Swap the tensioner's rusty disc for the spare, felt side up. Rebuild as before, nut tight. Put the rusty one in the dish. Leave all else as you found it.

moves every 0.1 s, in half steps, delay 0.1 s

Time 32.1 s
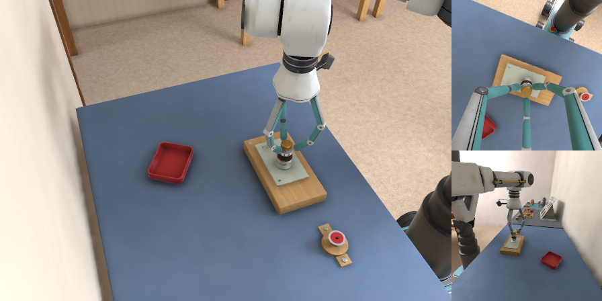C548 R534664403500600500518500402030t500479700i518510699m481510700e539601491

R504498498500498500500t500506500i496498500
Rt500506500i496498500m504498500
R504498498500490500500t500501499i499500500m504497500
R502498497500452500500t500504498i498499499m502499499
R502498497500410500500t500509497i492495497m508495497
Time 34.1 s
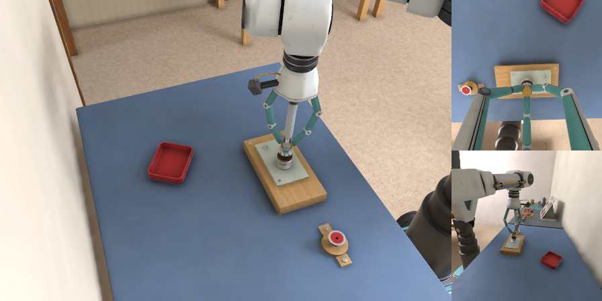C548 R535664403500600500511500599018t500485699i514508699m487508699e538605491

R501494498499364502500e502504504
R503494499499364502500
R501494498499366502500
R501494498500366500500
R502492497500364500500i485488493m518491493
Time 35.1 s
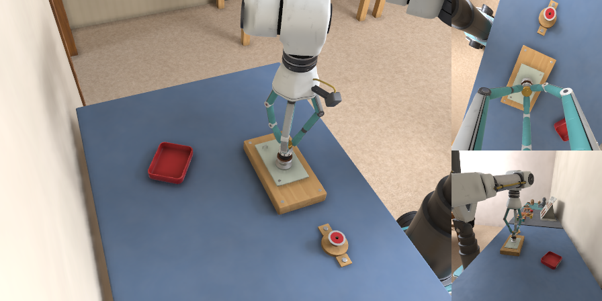C548 R534664404501600500406500467018t500485699i513508699m486508699e538607490

R502492497499372502500
R502492497499410502500
R504492498500452500500
hold
hold
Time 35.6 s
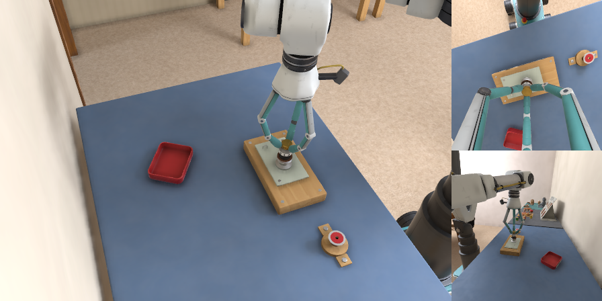C548 R534664404500600500457500410018t500485699i514507699m487508699e538608490

hold
R504498498
Ri483490493m517490493
hold
hold
hold
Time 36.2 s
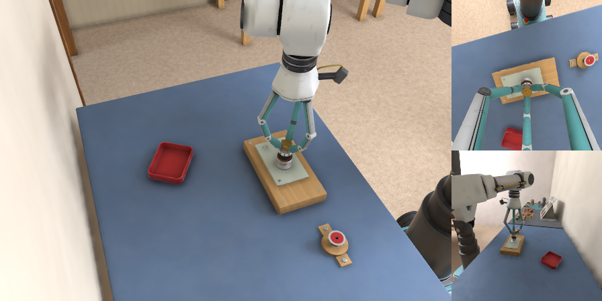C548 R534664404501600500458500409018t500485699i514508699m487508699e538608490

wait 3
Rt500514496i484490494m516490493
R504494498t500506498i492495497m508495497
R502492497500510500500t500499500i501500500m500500501
R502492497500546500500i501501500m499501500
R504492498500586500500t500499500i501501500m499501500
R503496499500616500500t500499500i502501500m499501499
R503498499502626501500t500497500i503502500m497501500
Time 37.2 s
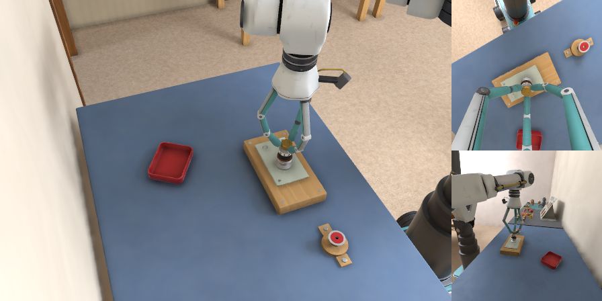C548 R535663403501600500433500426023t500482700i515508699m485510700e538608490

R503500499502630501500e503494507
R503500499502630501500
R503498499499630502500
R503498499500630500500m499501500
R501498498500630500500
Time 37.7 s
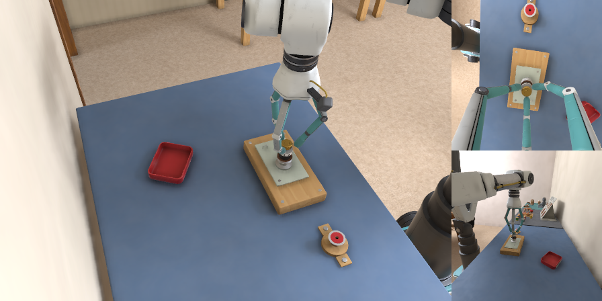C548 R534664403500600500401500513028t500479700i518510699m483510700e538607490

R502498497500630500500t500499500e503494507
R503500499500630500500
R503498499500630500500
R503498499500630500500
R501498498500630500500
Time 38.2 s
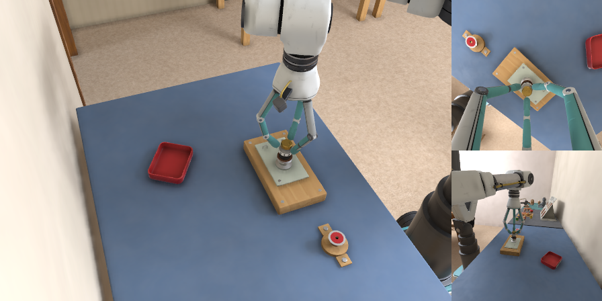C548 R534664404500600500464500593030t500478700i518510699m482511700e538606491

R502498497502630501500e501494506
R504498498502632501500
R504498498502632501500
R503500499500630500500
R503500499500630500500
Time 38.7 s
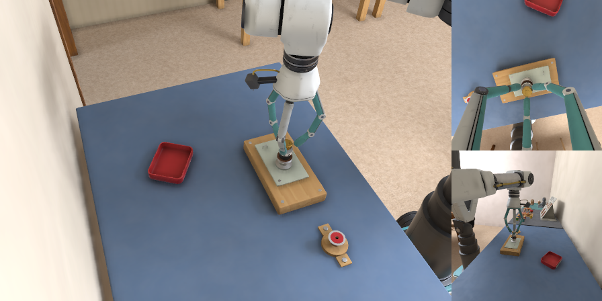C548 R534664403500600500549500587030t500478700i518510699m482511700e538605491

R503500499500630500500e503494507
R503498499500630500500
R501498498500630500500
R501498498500630500500
R501498498500624500500
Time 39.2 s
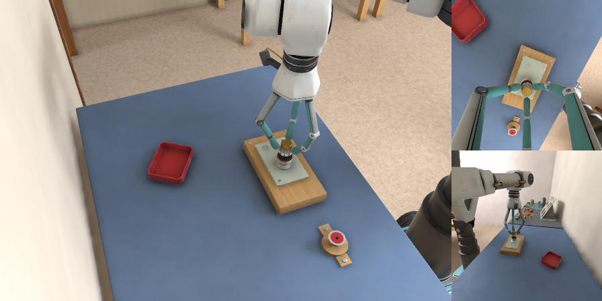C548 R534664404500600500600500499030t500478700i518510699m482511700e539604491

R504498498502588501500
hold
hold
R501498498500502500500
hold
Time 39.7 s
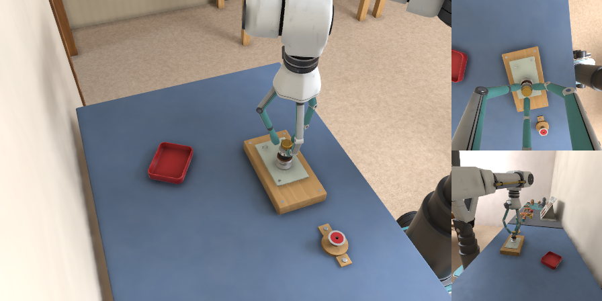C548 R534664403500600500592500462030t500478700i518510699m482511700e538603491

hold
hold
R504498498500498500500t500506500i496498500m504497500
hold
Rt500506500i496498500m504497500
R503496499500490500500t500501500i500501500m505497500e503496507
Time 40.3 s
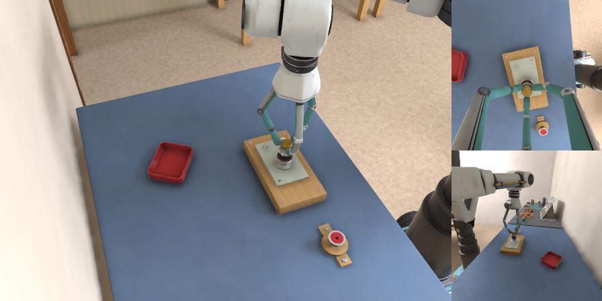C548 R534664403500600500593500462022t500483700i516509699m485509700e538603491

R503496499500452500500e503500507
R503496499500410500500t500505499i496497499m504498499
R503498499500378500500t500510497i490494497m509495496
R503498499500368500500t500509497i491494497m509497496e502504501
R504496498500364500500t500509497i491494497m512497496
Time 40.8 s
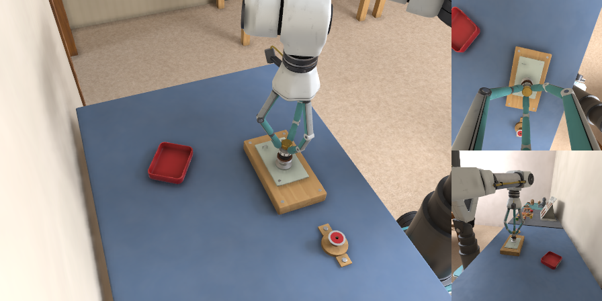C548 R534664403500600500599500513019t500485700i514509699m485506700e538604491

R504496498500364500500t500509497i490492496m514496495
R503496499500364500500t500510496i488491495m516495494
R503496499500364500500t500512496i486490495m517494494
R503494499500364500500
R503494499500364500500t500513496i485489494m519493493e501504506
